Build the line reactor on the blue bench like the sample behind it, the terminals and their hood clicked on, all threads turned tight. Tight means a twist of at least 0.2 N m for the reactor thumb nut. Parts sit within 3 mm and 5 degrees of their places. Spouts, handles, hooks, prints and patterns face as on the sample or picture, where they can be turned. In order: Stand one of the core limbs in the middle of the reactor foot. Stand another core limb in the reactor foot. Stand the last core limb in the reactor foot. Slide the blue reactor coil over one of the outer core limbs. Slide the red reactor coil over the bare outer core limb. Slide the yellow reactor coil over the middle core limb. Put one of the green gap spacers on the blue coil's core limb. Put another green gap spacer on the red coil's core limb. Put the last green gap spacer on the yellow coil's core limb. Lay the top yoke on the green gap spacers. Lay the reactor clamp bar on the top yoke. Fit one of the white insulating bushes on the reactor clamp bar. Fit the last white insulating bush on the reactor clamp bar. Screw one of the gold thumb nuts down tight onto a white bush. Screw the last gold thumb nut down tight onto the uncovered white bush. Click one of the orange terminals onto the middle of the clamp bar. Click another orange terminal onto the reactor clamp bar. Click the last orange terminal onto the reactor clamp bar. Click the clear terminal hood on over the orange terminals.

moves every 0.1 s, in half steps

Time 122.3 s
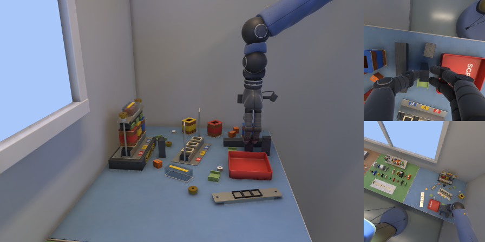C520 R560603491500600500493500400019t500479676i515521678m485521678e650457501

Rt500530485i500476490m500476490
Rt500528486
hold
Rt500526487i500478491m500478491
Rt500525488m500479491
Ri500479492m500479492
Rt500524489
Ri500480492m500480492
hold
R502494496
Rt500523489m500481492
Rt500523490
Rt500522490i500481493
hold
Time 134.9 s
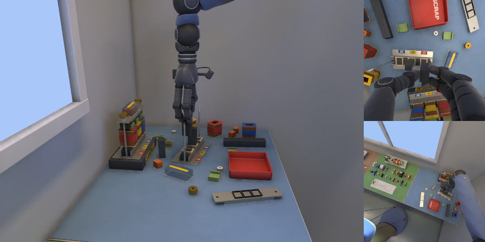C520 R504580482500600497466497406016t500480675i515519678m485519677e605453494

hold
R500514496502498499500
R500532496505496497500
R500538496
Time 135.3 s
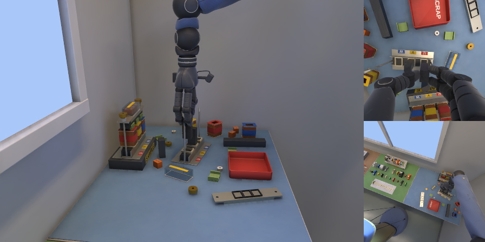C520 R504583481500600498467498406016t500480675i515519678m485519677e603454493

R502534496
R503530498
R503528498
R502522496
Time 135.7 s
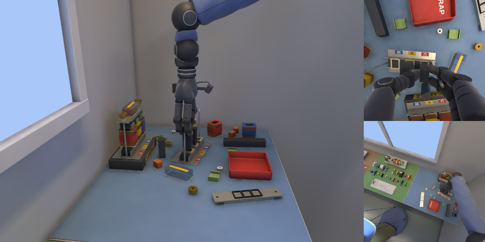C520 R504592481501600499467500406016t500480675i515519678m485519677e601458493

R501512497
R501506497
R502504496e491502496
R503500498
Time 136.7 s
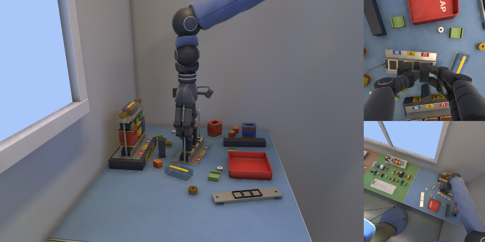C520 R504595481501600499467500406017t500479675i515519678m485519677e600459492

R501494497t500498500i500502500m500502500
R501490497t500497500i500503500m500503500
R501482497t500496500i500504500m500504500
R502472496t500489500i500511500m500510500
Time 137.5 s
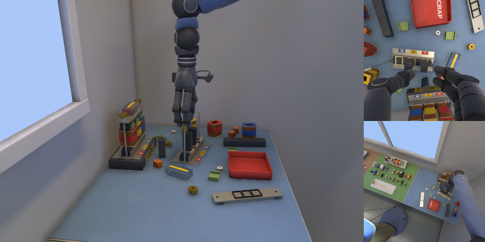C520 R503580482500600500469500405043t500467677i515532678m485532678e604454493

R473434502499482498500
R456466505501472497500
R451500508502468499500
R450522506501468502500
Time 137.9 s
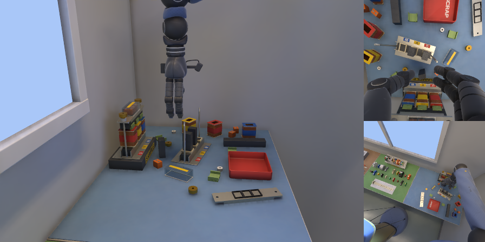C520 R494576483501600499490499401043t500467677i515532678m485532678e596450490

R454540509501468502500
R456552508501468502500
R456558505501470502500
R460562503503472501500e434530467
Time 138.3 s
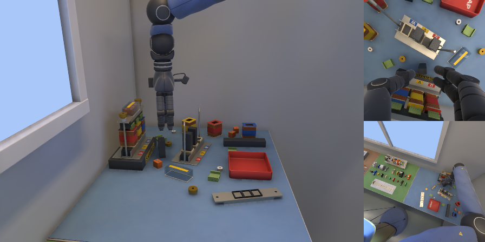C520 R483588486501600499513499401043t500467677i515532678m485532678e584455485

R473556502503482501500e449528470
R488544500501492502500
R500522500
R503504498
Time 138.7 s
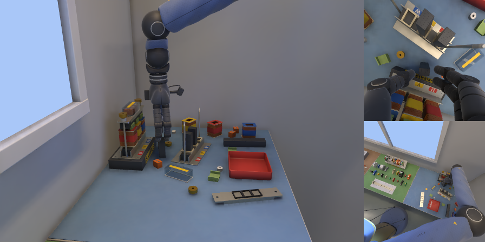C520 R481597486501600500520499402043t500467677i515532678m485532678e577459481

R501494497501500502500
hold
hold
hold
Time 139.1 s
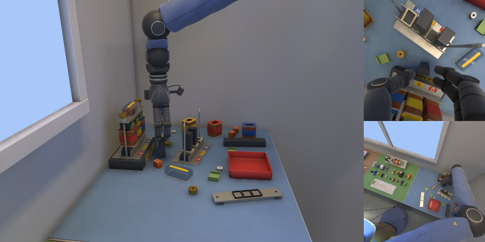C520 R480597486501600500520500402043t500467677i515532678m485532678e577459481

R502506499500498500500
R502514499
R502518496501498502500
R502518496
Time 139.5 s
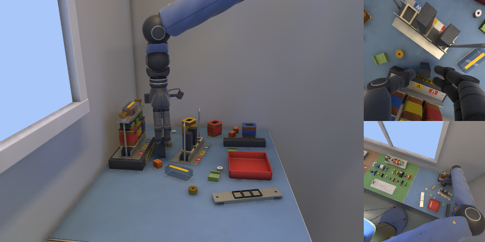C520 R480600486500600500521500402043t500467677i515532678m485532678e577460481

R503518498
R502514496500500500500
R501508497
R501504497
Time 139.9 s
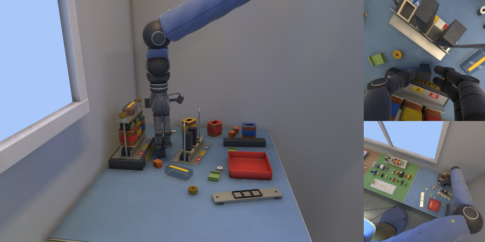C520 R480604486500600500521500402043t500467677i515532678m485532678e576463480

hold
hold
hold
R503494498
R504494500
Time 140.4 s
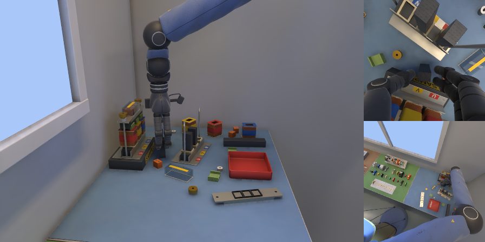C520 R481604486500600500521500402043t500467677i515532678m485532678e576463480

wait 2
R502496496
hold
Rt500504500i500496500m500495500
Rt500510500i500489500
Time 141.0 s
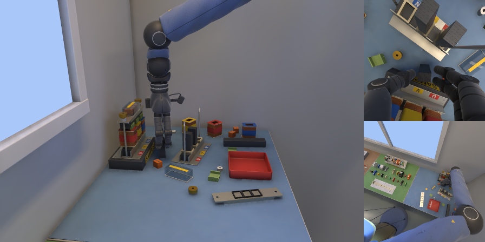C520 R481604486500600500521500402039t500469677i515530678m485530678e576463480

Rt500505500i500490500m500494500
Rt500505500i500495500m500494500
Rt500503500i500497500m500495500
Rt500509497i500493498m500494498
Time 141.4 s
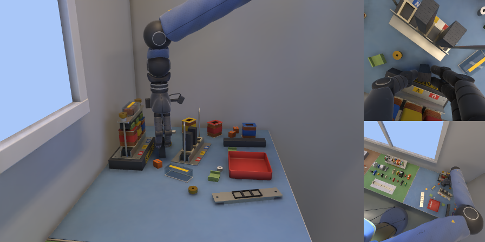C520 R481604486500600500521500402026t500475677i515523678m485524678e576463480

Rt500515494i500488496m500490496
Rt500518493i500486495m500488495
Rt500515494i500487495m500490496
Rt500516494i500486495m500489496
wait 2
R508470502500494500500
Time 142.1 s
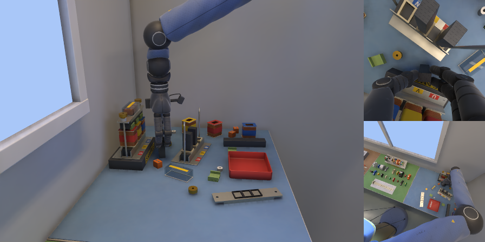C520 R481604486500600500521500402023t500477676i515522678m485523677e576463480

R516446507500488500500t500517494i500486495m500488496
R526436512500478500500t500519493i500484495m500486496
R538436517500468500500t500519492m500483494
R540438520499464498500t500516494i500497500m500484495e528460516
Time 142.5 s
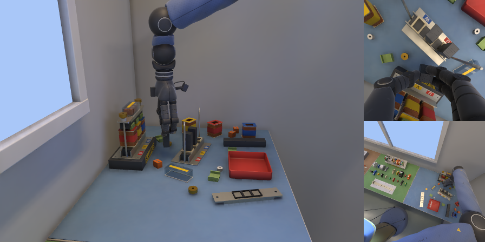C520 R486593490500600500537500407016t500480675i515512675m485525678e584455485

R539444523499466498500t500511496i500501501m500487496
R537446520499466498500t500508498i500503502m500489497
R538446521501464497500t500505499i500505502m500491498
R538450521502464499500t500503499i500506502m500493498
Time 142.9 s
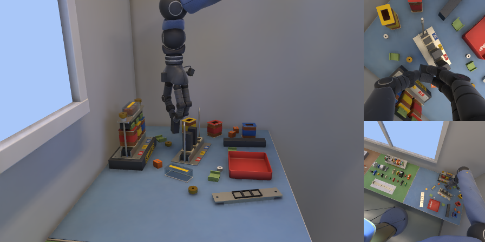C520 R493583494501600500558499419017t500480676i515514676m485525679e593447489

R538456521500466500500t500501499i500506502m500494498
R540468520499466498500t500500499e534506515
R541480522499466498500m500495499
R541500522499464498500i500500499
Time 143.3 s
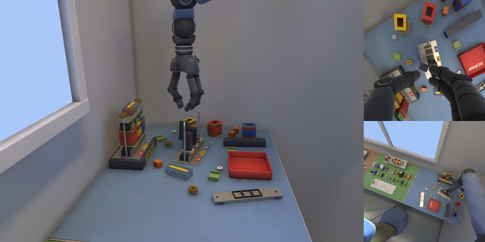C520 R502575499501600500578499437019t500479675i515520678m485522677e603446493

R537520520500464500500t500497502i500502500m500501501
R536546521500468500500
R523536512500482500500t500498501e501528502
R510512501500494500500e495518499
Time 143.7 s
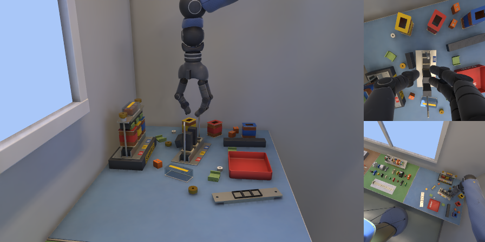C520 R510582504502600500591498459022t500477677i515521678m485521678e607449494

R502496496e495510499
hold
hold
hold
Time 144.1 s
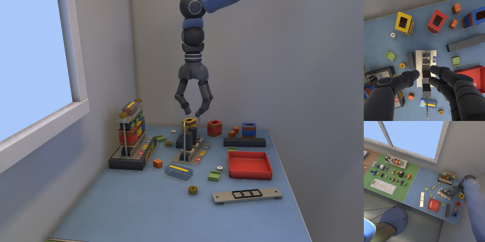C520 R510582504501600500592499460022t500477677i515522678m485522678e608449495

R500492500500510500500t500495500i500505500m500505500
R498488501497520499500
R499492503496528500500
R498498504496534500500
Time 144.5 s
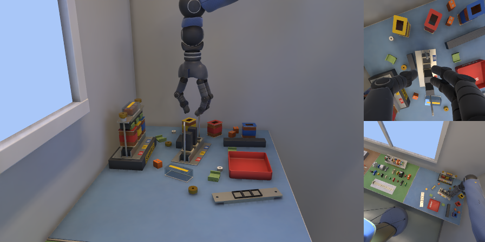C520 R509582505501600498585498448031t500473677i515526678m485526678e608450495

R498502504496536498500
R495504503496536498500
R495506503496536498500
R498506504496536498500
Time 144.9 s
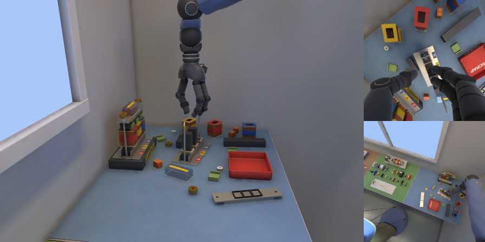C520 R508583507502600494567494426032t500472677i515526678m485526678e606453494

R498506504496536498500
R498506504496536498500e481510495
R497506502496536498500
R496506505496536498500
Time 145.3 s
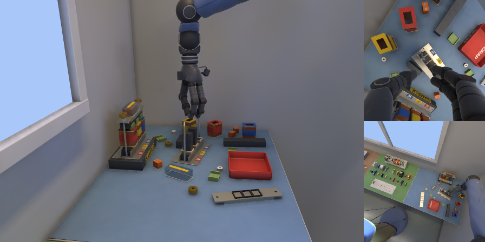C520 R507585508502600490544491411032t500472677i515526678m485526678e604455494

R498508504495534496500
R498506504495534496500
R498506504495536496500
R498508504497536495500
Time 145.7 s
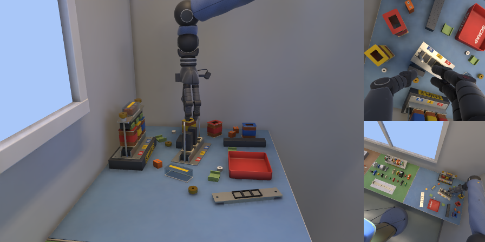C520 R506588509502599486518486403032t500472677i515526678m485526678e602458493

R496506505497536495500
R498506504497536495500
R497506502495534496500
R497508502496534493500
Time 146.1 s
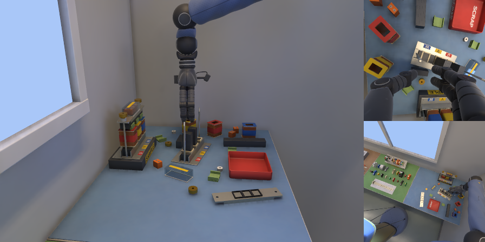C520 R505590511502598482490483402032t500472677i515526678m485526678e600462492

R496506505496536493500
R496506505496536493500
R499506505496534493500
R498506504496534493500e473518486
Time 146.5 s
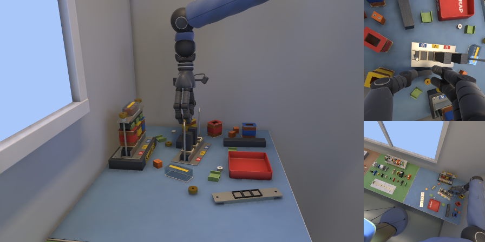C520 R503592512502598479463481409032t500472677i515526678m485526678e597465491

R499508503498536492500
R498506504498536492500
R497506502495534491500
R498506504495534491500
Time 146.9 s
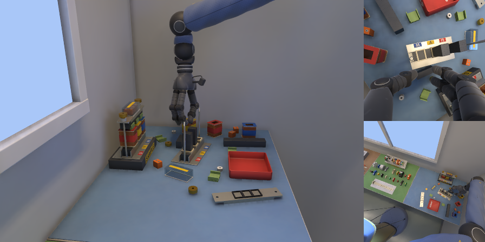C520 R503595513502597475438481423032t500472677i515526678m485526678e593469489

R498506504497534490500
R498506504497534490500
R497506502497534490500e462520476
R498508504497534490500e455512475
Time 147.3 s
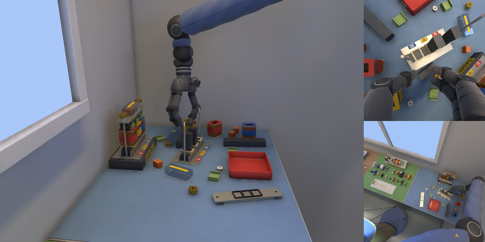C520 R502597515502596472419485443032t500472677i515526678m485526678e589472487

R497506502497534490500e457516474
R497506502496534489500e454518469
R499506503496534489500
R497504502497534488500e451520464
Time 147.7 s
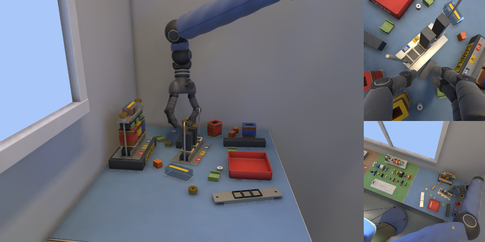C520 R500599516502595468406490467032t500472677i515526678m485526678e583474483

R501508502497534488500e446520464
R498508501496534489500e444528461
R501508502496534489500e446534460
R500508500497534488500e441538456
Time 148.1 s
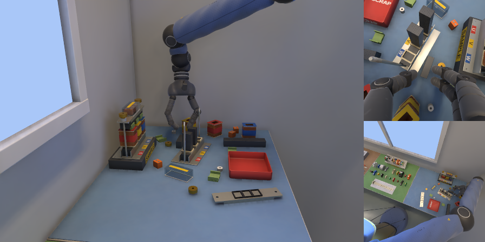C520 R499602518502593464400499493032t500472677i515526678m485526678e576476479

R501510502496534486500e436542447
R502516499496532486500e437548444
R499514498498526489500
R502512496498518492500
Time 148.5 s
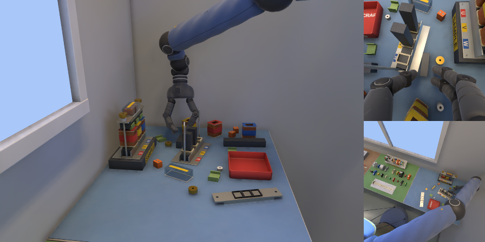C520 R498605519502592461401508515032t500472677i515526678m485526678e566483470

R508508493500510496500
hold
hold
R508496493
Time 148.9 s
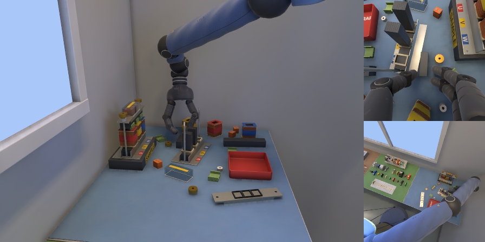C520 R498607520502592460403511521032t500472677i515526678m485526678e563486468

hold
hold
hold
hold
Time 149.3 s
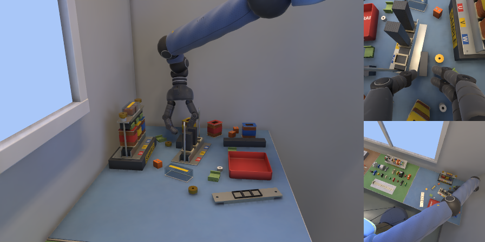C520 R498607520502592460403511521032t500472677i515526678m485526678e563486467

R508494490
R510494489
hold
hold
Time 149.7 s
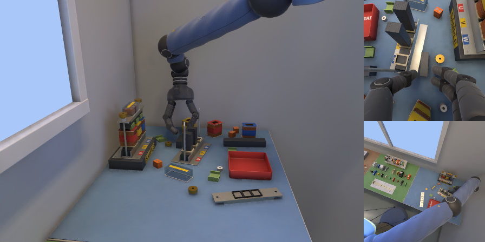C520 R498607519502592461403511521032t500472677i515526678m485526678e564486468

R508496490
hold
R507500489e498508497
R506510483e508502505
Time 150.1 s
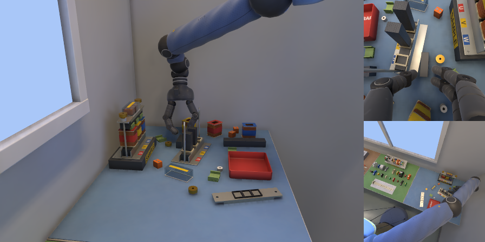C520 R498607519502592461403511521032t500472677i515526678m485526678e564485469

R507516480e510504506
R508518482e501516495
R506518483e493528483
R505514485e490530480
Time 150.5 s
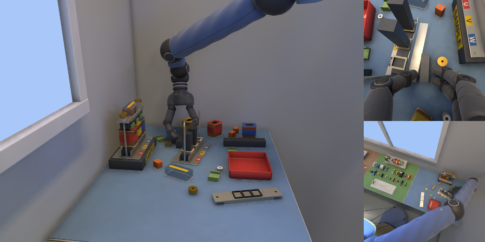C520 R498612516502592461403511521032t500472677i515526678m485526678e568485471

R507508489e488524484
Re488520484
R509500492
hold
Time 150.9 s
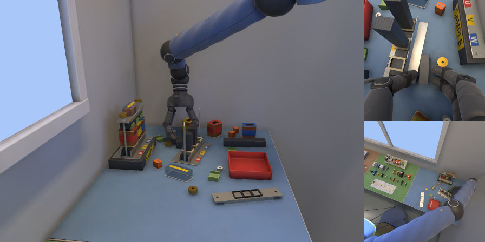C520 R498613516502592461403511521032t500472677i515526678m485526678e568485471

Rm500501501
Rt500505500i500494500m500494501
R508496493m500491501
R509496492t500505500m500496500
Rt500505500i500494500m500495500
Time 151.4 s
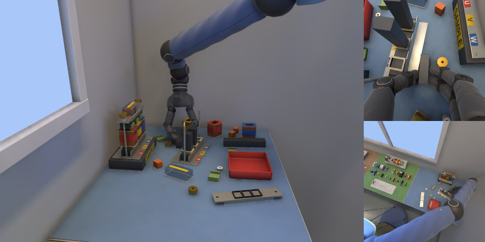C520 R498613516502592461403511521023t500476677i515522678m485520679e568485471

Rt500501500i500499500m500498500
Rt500511496i500492497m500490497
Rt500522490i500483493m500481492
Rt500528486i500479491m500477490
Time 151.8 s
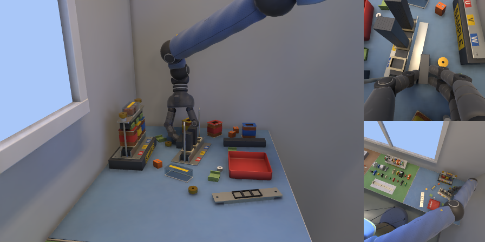C520 R498613516502592461403511521017t500479676i515518678m485519678e568485472

R505492492t500521491i500485494m500482493
R505468492t500519492m500483493
R504440495t500521490i500483493m500481492
R506410499t500525488i500480491m500478490
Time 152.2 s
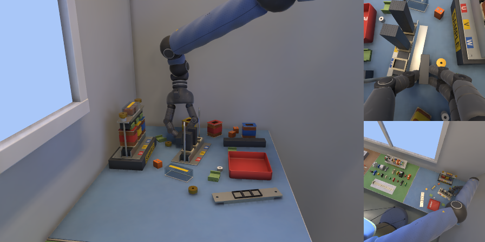C520 R498609516502592461403511521016t500480676i515518678m485519678e571480474

R505396497t500528486i500478490m500475489
R508400498505494504500t500529485i500477489m500474488
R510410497512486509500
R513418499516482511500
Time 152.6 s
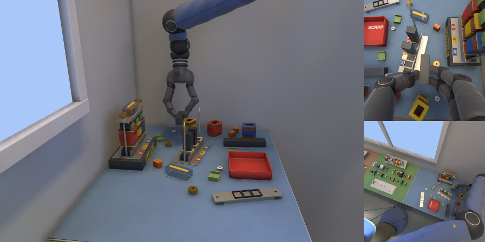C520 R498587517500594466402506516016t500480675i515518678m485518678e584464485

R512420497518480515500
R514424496519480517500
R517430497519480517500e575460532
R520440498519478517500
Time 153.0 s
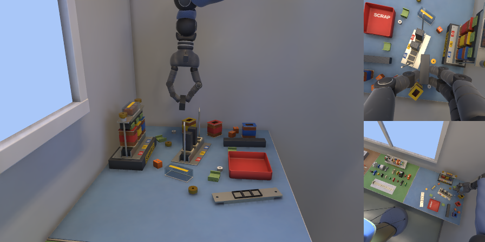C520 R500573517494598479400495503016t500480675i515518678m485518678e605453494

R523446496522478517500
R528454493522480517500
R530460492519480517500
R533466490519478517500
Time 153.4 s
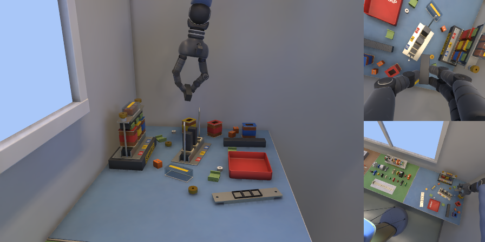C520 R506563517483598495403482482016t500480675i515518678m485518678e625449499

R534472487522478517500
R537482485522478517500
R537486485521478516500
R539494484521480516500
